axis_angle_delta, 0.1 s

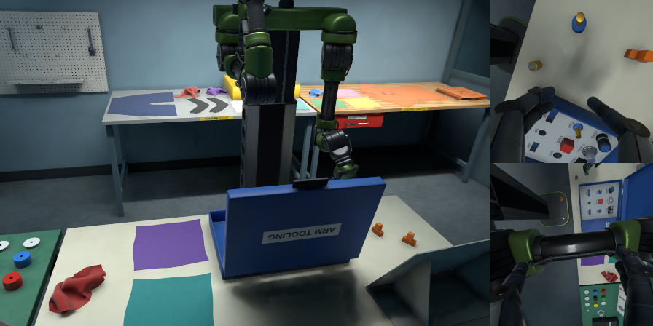R 264 -216 668, 0 0 -100, 100 0 0, 126, tips 0 -75 146, 12 74 147, -12 74 147. L 430 150 111, 0 -2 -100, 92 40 -1, 47, tips 0 33 145, 12 -32 147, -12 -32 147. Base. Camera 1546 -503 864, -87 21 -44, 21 98 3

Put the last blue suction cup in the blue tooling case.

right position: 0.0 0.0 0.0
left position: -2.5 5.6 -0.3; rotation: 0.14 -0.05 0.99 7.1; gripper: 4.8; thumb: 0.0 0.0 0.0; index: 0.0 0.0 0.0; middle: 0.0 0.0 0.0
base: 0.0 0.0 0.0
